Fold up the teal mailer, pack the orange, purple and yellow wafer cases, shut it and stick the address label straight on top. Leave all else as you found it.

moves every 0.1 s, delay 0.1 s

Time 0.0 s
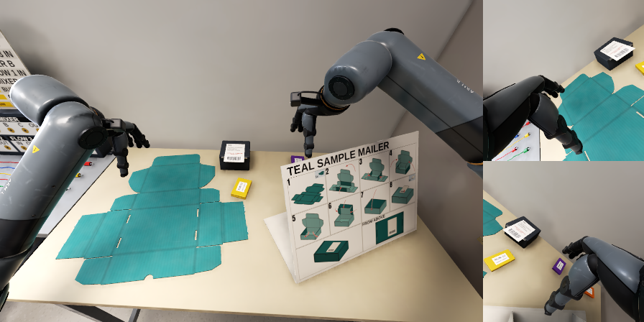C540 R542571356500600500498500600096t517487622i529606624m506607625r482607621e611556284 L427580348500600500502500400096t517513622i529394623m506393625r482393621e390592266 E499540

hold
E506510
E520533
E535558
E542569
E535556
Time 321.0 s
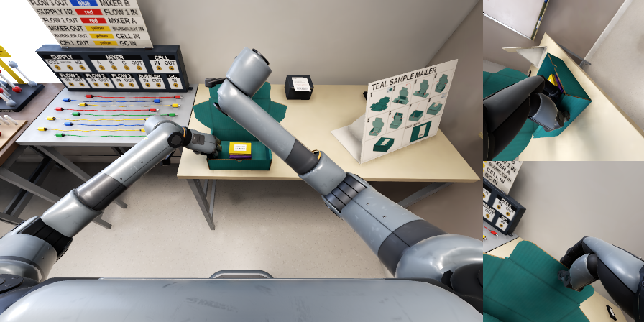C555 R501588383500592538501462592000t517543621i524556623m506557623r486558621e561598292 L469643359501593537400501501004t517460621i525441624m506440624r486439621e400599267 E500555

R500504489515500500500
R500506487518500500500e519515481
R500507487518500500500e519513481
R500510488518500500500e517513480
R500512488519501500500e516512479
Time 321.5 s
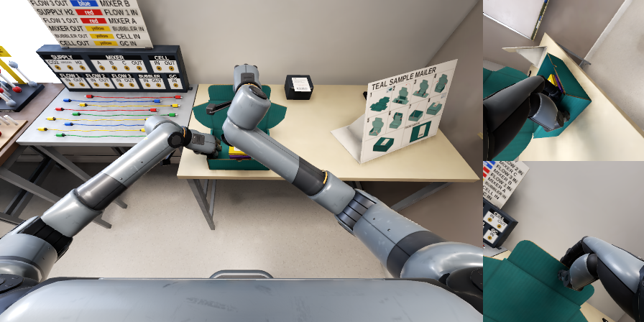C555 R501588379500578562501438578000t517544620i524557624m506558623r486558622e568604285 L469643359501593537400500501004t517460621i525441624m506440624r486439621e400599268 E500555

R500514489518501499500
R501516491518500499500t504522489i499482492m500491496r501493497
R501519492518500500500 L500501500
R501522494517501500500
R501525496517501500500t504522488i499482492m500491496r501493497
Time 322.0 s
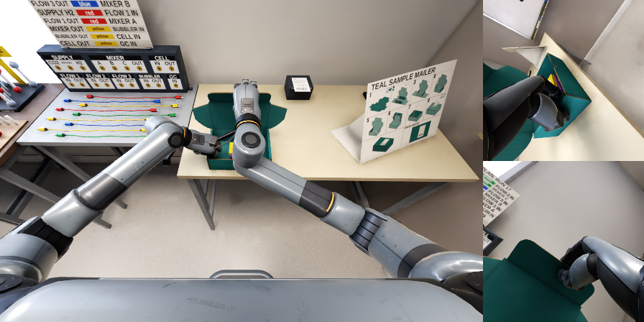C555 R501592373501548588501412548000t517545620i524558624m506559624r486559622e576609275 L469643359501593538400500501004t517460621i525441624m506440624r486439621e400599268 E500555

R501526499517500500500 L500501501
R501525500518500500500
R501523501518500500500r500496498
R501525503517500500500 L500501501500500501500
R500524504515500500500t503521489i499485494m500493497r500497499
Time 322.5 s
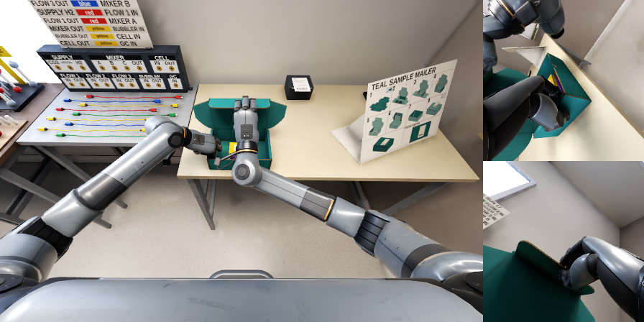C555 R501601372501516599500401516000t517544621i524557623m506558623r486558620e577608276 L469643359500593538400500501004t517460621i525441624m506440624r486439621e400599268 E500555

R500510503503500500500t502515493i499489496m500495498r500499500
R500495501490500500500t502510496i499493498m500497499
R500489500485500500500t501504499i500498500m500499500
R500488500486500500500t500501500i500501500m500501500r500500499 L499502500
R500490502487500500500t500500499i500501500m500501500r500501500
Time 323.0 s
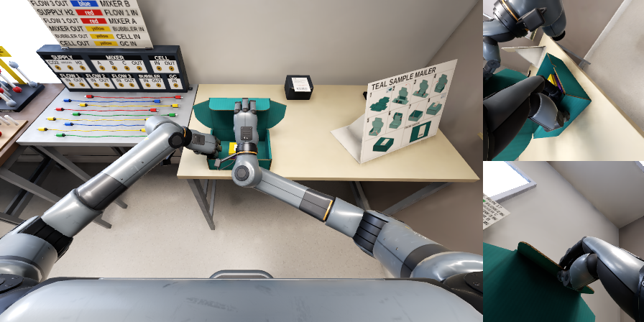C555 R500600372501526597500403526000t517541622i524558624m506558624r486558621e578609274 L469643359500593538400500501004t517460621i525441624m506440624r486440621e400599268 E500555

R500492503488500500500t500502499i500499500m500499500r500500499e501501498
R500491503489500500500t500501499i500500499m500500499r500501500 Lt505475488m500509496r500505498
R500491501489500500500t500498500i500502500m500503500r500503500
R500488494490500500500t500487501i501511500m500511500r499509500
R500484485492500500500t500490501i501507500m500507501r500504500
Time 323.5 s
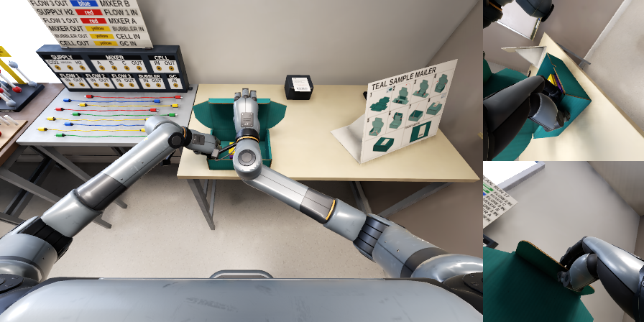C555 R501596372500544590500410544004t517540621i525561624m506561623r486561620e577610273 L469643359500593538400500501004t517460621i525441624m506440624r486440621e400599267 E500555

R500479475493500500500t500487502i501509500m500508501r499507500
R501479471493501501500t500491502r500505501 Lt505476489i499516493r500504499
R509487480492500506500t500493501i500503501 Lt504480491i499514494m500508496r500503499
R518497493491500512500t500496500r500503500 Lt503485494i499510496m500506497r500502499
R522502500491499515500e511502487 Lt501495498i500503499m500502499r500501500
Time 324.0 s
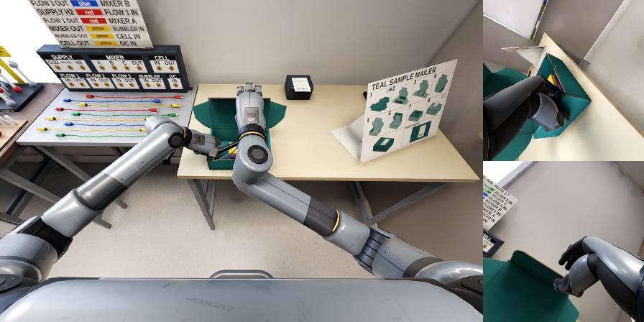C555 R505588360495558581508419558031t517524624i526571625m506571624r485570621e578614265 L469643359500593538400500501004t517461621i525441624m506440623r486440621e400599268 E500555

R523503502490499515500 L500501500t500501500i500499500m500499500r500499500
R523503501490500515500 Lt500501500i500499500m500498500r500498500
R523503500490500515500t500499500 Lm500499500r500499500
R523502500490499515500 L500500500t500501500i500499500m500499500r500498500
R523502500490499515500 L500498500t500503500i500497500m500497500r500497500
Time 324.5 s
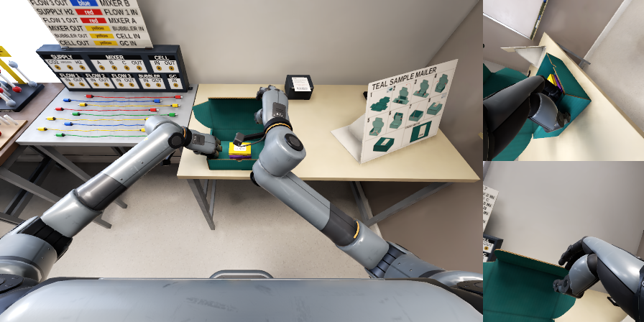C555 R515590360477567570526435571032t517523623i526571625m506571624r485571621e582615259 L469643358500593538400500501008t517463622i525439624m506438624r486438621e400599267 E500555

R523503500490500515500e510499488 L500493498t500511501i501492501m500492501r499493500
R524504500490499515500t500499500i500501500m500501500r500501500 L500487495t500507501i500495500m500496500r500497500
R526506499491496514500 L500485494t500509501i501494500m500495500r500495500
R526508498494494511500t500498500i500502500m500502500r500502500 L500485494t500505501i500498500m500498500
R518509496500491502500 L500485494t500506501i500497501m500497501r500496500
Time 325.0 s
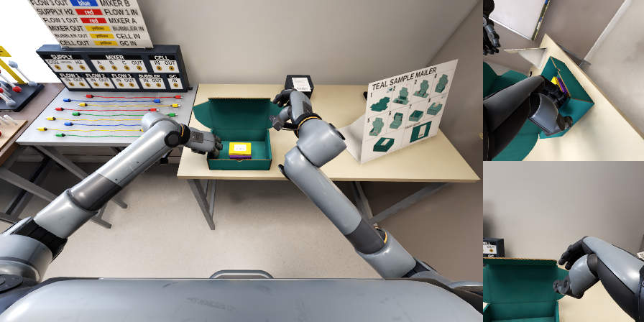C555 R528592359455570556537457583034t517522623i526572625m506572624r485572621e588614251 L469638357500593538400500501025t517473623i526431624m506431624r486432621e398598267 E500555

R509510495506489494500t500498500i500502500m500502500r500502500 L500485494m500497501r500497500
R504509495509489490500 L499486495500500499500t500504500i500498500r500497500
R501509496510490489500t500498500i500502500m500502500 L498487495501501499500t500502500r500499500
R501508497510490489500m500501500r500501500 L498488497502502499500t500503500i500498500m500498500r500498500
R502509497510490489500t500498500m500501500r500501500 L497488498502502499500i500498500
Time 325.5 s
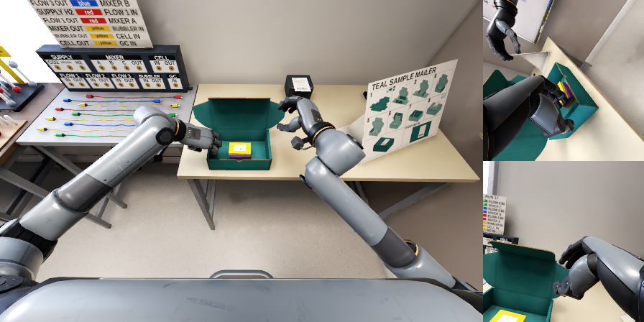C555 R531598357454569556511442581039t517519623i526575625m506575624r485575621e601608241 L468629354502592539400501502035t517479624i526428625m506428625r485427621e395595265 E500555

R503508498510490489500i500501500m500501500r500501500 L497489500503503499500t500503500i500497500m500497500r500497500
R503509498510490489500t500498500i500501500m500502500r500502500 L496490501505504499500
R503508499510489489500i500501500 L494491502506505498500t500502500i500498500m500498500r500498500
R503507499510489489500i500502500r500502500 L494493503506505498500t500502500i500498500m500498500r500498500
R503507500510490489500m500501500 L494495504505504498500
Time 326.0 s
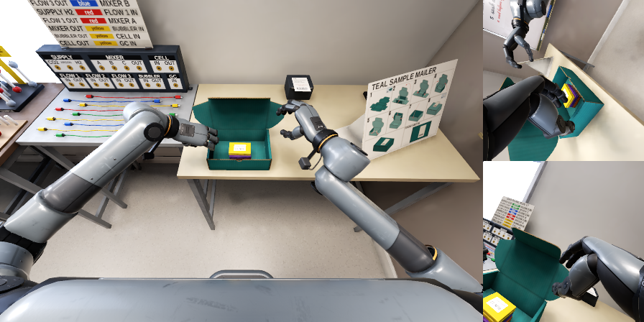C555 R533601356457568560485429569043t517517623i526576625m506577624r485577621e606603239 L466624354507588546400503509041t517482624i526425625m506425625r485424621e393594263 E500555

R504507500510490489500t500498500i500502500m500501500r500501500 L495496505505504499500t500502500i500498500m500498500r500498500
R504507500509490489500m500501500r500501500 L494495505506505499500
R504506501509490489500t500498500i500501500m500502500r500502500 L494495504506505498500t500502500i500498500m500498500r500498500
R504506502510489489500i500501500 L495496504506505498500
R504506502510489489500t500498500i500502500m500502500r500502500 L495495505506505498500t500502500i500498500m500498500r500498500
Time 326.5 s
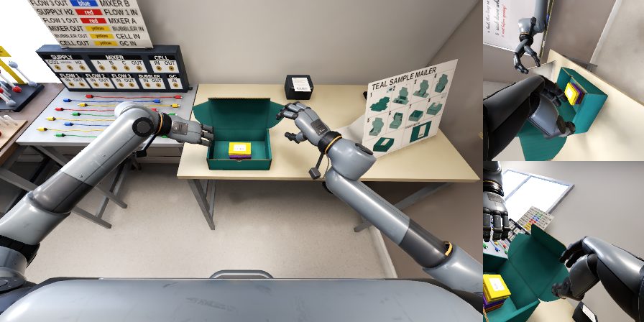C555 R535605357459565564455424547047t517515623i526578625m506579625r485579621e612597240 L463621357514582555402504519046t517484624i526422625m506422625r485422621e391593261 E500555

R504506502510490489500 L495495505505504498500
R505505502510490489500i500502500m500501500 L495495505505504498500t500502500i500498500r500498500
R505504503510489489500m500501500r500501500 L495495505506505498500i500499500r500499500
R504504503509489489500t500498500m500502500r500502500 L495495505506505498500t500502500i500498500m500498500r500499500
R504504504509490489500i500501500 L495495505506504499500i500499500r500499500
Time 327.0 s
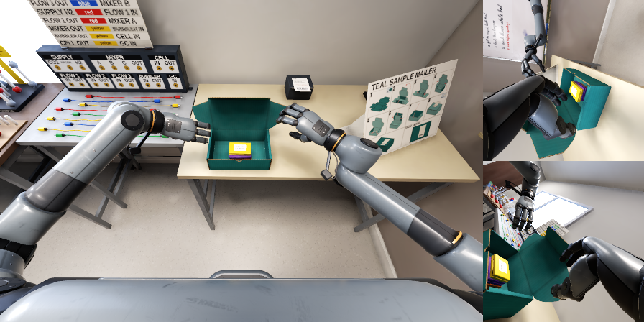C555 R537608358459561568432430522051t517513623i527580625m506581625r484581621e615592245 L461618360523575562404505528050t516487624i527420625m506420625r484420621e390593260 E500555

R505503505510490489500t500498500i500502500r500502500 L495496505505504499500t500502500i500498500r500498500
R505503505510490489500m500501500 L495495505505505498500i500499500
R504503504509490489500t500498500i500502500m500502500 L495495505506505498500t500502500i500498500m500498500r500498500
R504502504509489489500r500501500 L495495505506505498500i500499500
R504501505510489489500r500502500 L495495504505505498500t500502500i500498500r500498500
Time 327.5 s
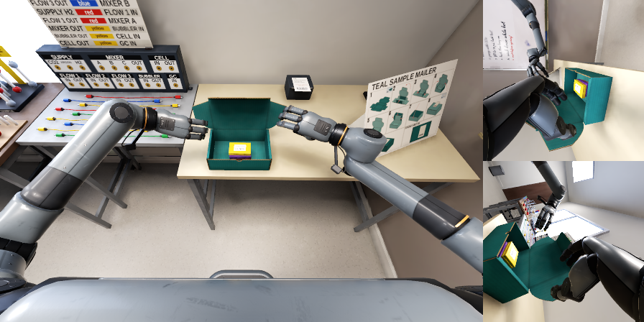C555 R539609360458557571418442498055t516511623i527583625m506583625r484582621e617589250 L459615363529568567407505536055t516489624i527418625m506418625r484417621e391593260 E500555

R503501506510490489500i500501500m500501500 L495495505505505499500i500499500r500499500
R503500506510490489500t500498500i500502500m500501500r500502500 L496494506506504499500t500502500i500498500m500498500r500498500
R503500506510490489500m500501500 L496494505506504498500i500499500r500499500
R503500506510490489500i500502500m500502500 L496494505506505498500i500498500r500498500
R503499506509490488500r500501500 L495494505506505498500r500499500
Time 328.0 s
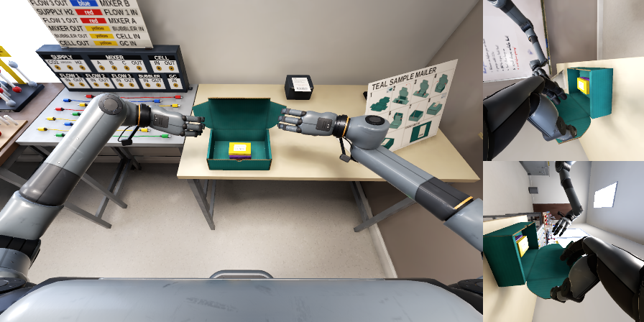C555 R541610364456552573411463472059t516509623i527585625m506584624r484585621e617584257 L456612365538560571411503545059t516491624i527416625m506415625r484415621e392594261 E500555

R502498506509489488500t500498500m500502500r500502500 L495495506505505498500t501502500i500498500m500498500r500498500
R501498506510489489500i500501500 L496495506505504498500r500499500
R501498506510490489500i500502500m500502500r500502500 L496494505506504499500t500502500r500498500
R501497506509490489500t501499500m500501500 L496494505506505499500i500499500r500499500
R501497505509491490500 L496494505505505498500
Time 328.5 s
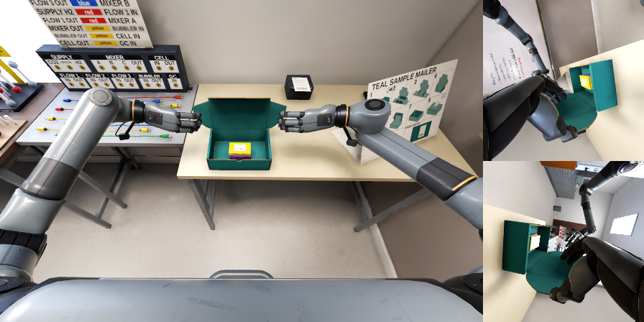C555 R542608367452548574414490450063t516507623i527587625m506587624r484587621e617579265 L454609368546551573415501553063t517493624i527414625m506414625r484413621e393595263 E500555

R501498504506494493500
Rt500499500 L500499501501501500500
hold
hold
hold
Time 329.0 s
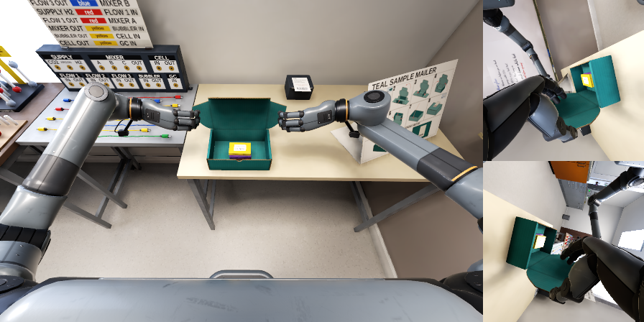C555 R542608368451547573417500444064t517506623i527587625m506587624r484587621e616577269 L454607370549547573417500556063t517493624i527413625m506413625r484413621e394595265 E500555

hold
R494505508 L505506508500499500500
R488511517 L511511516
R485514521 L513513520
R486514521499499500500 L513514520500499500500
R487512520 L513513519
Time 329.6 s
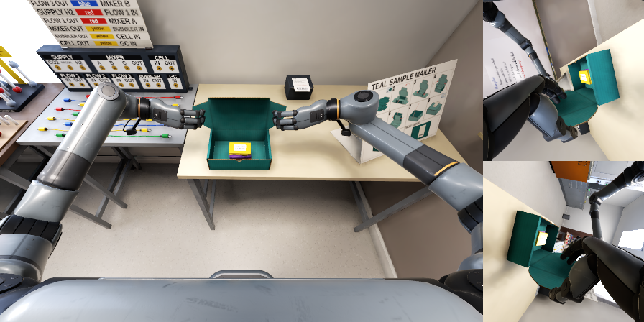C555 R537612375450547573417500444064t517506623i527587625m506587624r484587621e610581276 L458612376549547573417500555063t517493624i527413625m506413625r484413621e399596271 E500555

R487510518t500503500i500498500m500497500r500497500 L513511517t500498500i500502500m500502500r500503500
R486507511500501500500t500505500i500499500m500499500 L513506510500498500500t500496500m500501500
R486502504500503500500t500512500i500495500m500497500r500495500 L512502503500497500500t501488500i500506500m500503499r500505500
R488500498500507500500t500504500m500496500 L512499498501494500500t500496500i500504500m500504500
R489499494500511500500t500499500i500496500m500495500r500495500 L511499495501491500500t500495500i500504500m500503500r500505500
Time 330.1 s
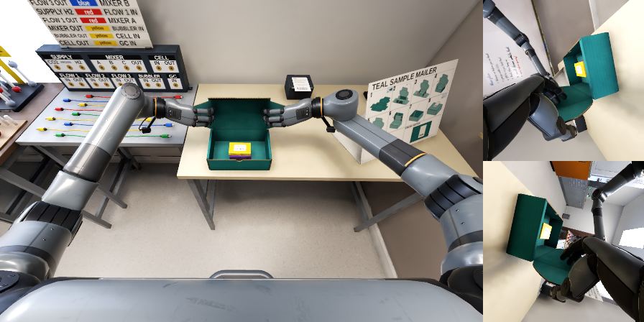C555 R530616382452547574416499446055t517512623i527584625m506585624r484583621e605583281 L465616382546547575415500552054t517487624i527417625m506416624r484417621e404598274 E500555

R489499492500513500500i500495500m500495500r500496500 L511498493500489500500t500495500r500501500
R488499492500513500500t500512500m500499500r500499500 L511498493500487500500t500492500i500502500m500501500r500501500
R489499493500511500500t501529497i499489499m500496499r500497500 L511499494500488499500i500502500r500501500
R491499494500510500500t501533495i499488498m500495499r500496500 L508499495500490499500t500489498i500505499m500505499
R494499495500509500500t502533491i499485497m500493498 L506499496500491500500t500489498i499507499m500506499r500502500
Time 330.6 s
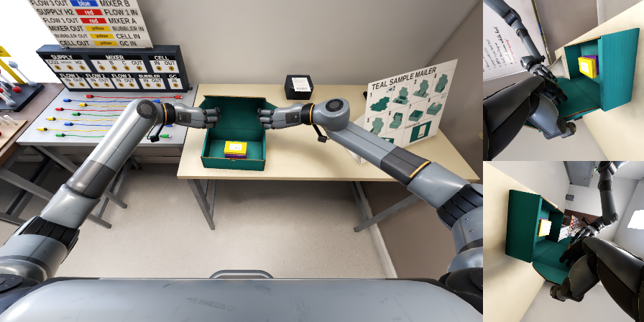C555 R526616380468548582407500464045t517516623i526577625m506580624r484580621e608583277 L469616380531547583406500535048t517484624i527420625m506418625r484420621e402600268 E500555

R494499495500508500500t501522493r500495500 L506499495500492500500t500487498i500507499m500506499
R496498497500507500500t502520492i499486496m500487498r500495500 L506499495500493500500t500487499i500506500m500505500r500502500e500503493
R496498496500507500500t502515494i499489497 L505499496500493500500t500486498i500505500m500504500r500502500e501504493
R496499496500507500500t501514495i499491498m500489499r500496499 L504499497501493500500t501485498i500505500m500504500r500502500e503507493
R497499496500507500500i499490497m500494499r500496499 L504499496501493499500t501485497i500506499m500505500r500502500e505508492
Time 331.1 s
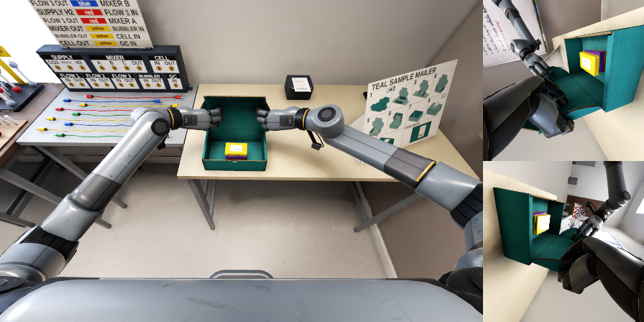C555 R525616377482548586402500480000t519545617i525560622m506563622r485572621e611577276 L470616379517547586402500519030t517476623i526431624m506427624r485423621e403604263 E500555

R497499497500507500500t501513495i499488496m500495500 L503498496500493500500t501485496i500506498m500505499r500502500e507509492
R497499496500507500500t501514494i499486495m500495499r500498500 L502498496500493500500t501484496i500506499m500506499
R496499495500506500500t502515493r500498500 L502499496500493500500t501484495i500505499m500505499r500503500
R497499495500506500500t502517492i499485495m500494499r500498500 L502498497500493499500t501485496i500505500m500504500
R496499495500506501500t502518491i499484494r500498500e497460518 L503498497500493499500t502485495i500505499m500504500
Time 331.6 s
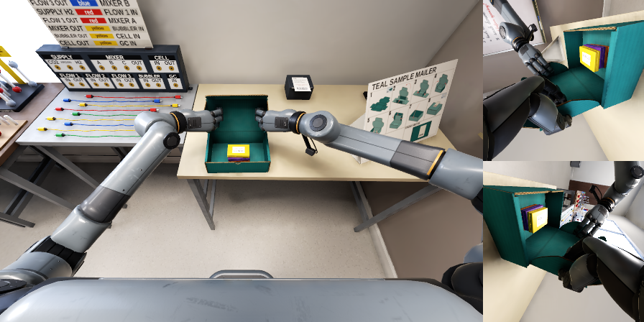C555 R524616376493547588400500492000t519545618i525559623m506560622r486568620e613564282 L471615377506547588400500507013t517466621i525439622m506435623r485422621e407608259 E500555

R498499496500506500500t502519491i499483494m500494498r500498500 L503499497500493500500t502485495i500505499m500504500r500503500
R499500498t502520490i499483493m500494497r500498500 L505499498t502485495i500505499m500504499r500503499
R498500500m500493497r500498500 L505499500500498500500t501486495i500505499m500504499r500504499
R497500500t503521489i499482492r500498500 L504500500t501486495i499507498m500504499
R498500500500500500500 Lt502485494i499509497m500504499r500502500
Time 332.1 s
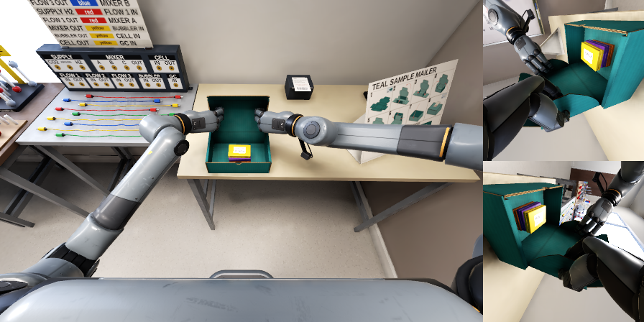C555 R523615375499547588400499499000t519546619i525559624m506558623r486565620e611554286 L472615376499547588400500499000t518459620i524443622m506441622r485426620e411611258 E500555

Lt502484493i499510496m500504499r500502500
Rt502520490r500498500 Lt502482492i499511496r500502500
Lt502481492i499512496m500503500r500503500
Lt503480490i499512495
R498500498500500500500i498481492r500498500 L502500498t503478490i499514494m500504499r500503500
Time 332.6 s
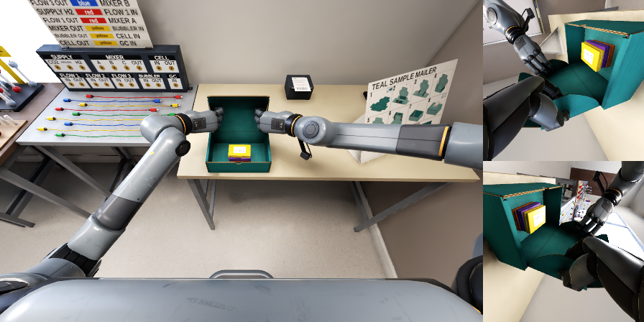C555 R523615375499547588400499500000t519546619i525559624m506558623r486562620e611554287 L472615376499547588400500499000t518458621i524444623m506444622r485431620e411611258 E500555

R497502491503500500500 L500502492503500500500t503477489i499515494m500505498
R496506484507500500500 L499505485507500500500t503476488i499515493r500503500
R496509480509499500500r500498500 L499508480509500500500t504475487i499517493m500506498r500503500
R495511479510499500500e501509497 L499511480511500500500t504474487i499517492
R496515481512500499500e500514497 L500514483513500500500r500502500
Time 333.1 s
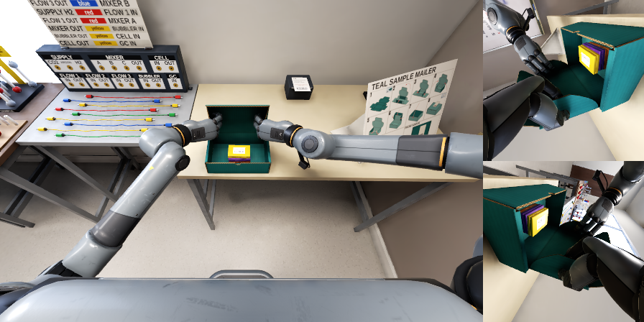C555 R522617370500537593400499500000t518546619i525559624m506558623r486560620e612556285 L471617370499536593400500499000t517458621i524444623m506445622r486434620e411613250 E500555

R497518483514500499500t503521489m500495498r500498500e499521496 L500517485514500500500
R498521484514499500500e497523497 L501521486513500500500
R498523485513499500500e495522499 L501523488513500501500t505473486
R498525487513500499500e493523500 L501524490512500500500
R498525490512500499500 L501524492511500500500t507472485i499517492r500497502
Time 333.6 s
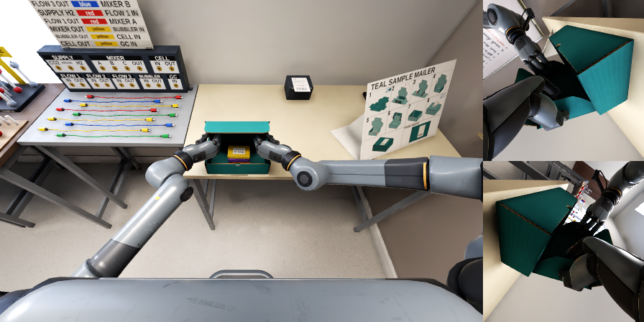C555 R522624362500506600400499500000t517545620i525559624m506557623r487556619e610567285 L472624362500505600400501500000t515459621i524444623m506446622r486438618e410614235 E500555

R498519494506499499500t506523487 L500518496506499500500
hold
R498507500498500499500t507524487r500503502 L501507503
Lt508471484r499495503
L501506503
